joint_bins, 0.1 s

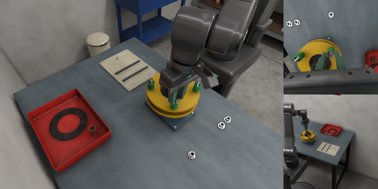R joints -20 34 83 0 63 -63, 548 111 168, 0 0 -100, 99 -11 0, 25. Torso joints 493. Base. Camera 843 299 581, -41 -49 -77, -76 65 -1

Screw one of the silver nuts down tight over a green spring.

128 128 128 128 128 84 58 128 128 128 128
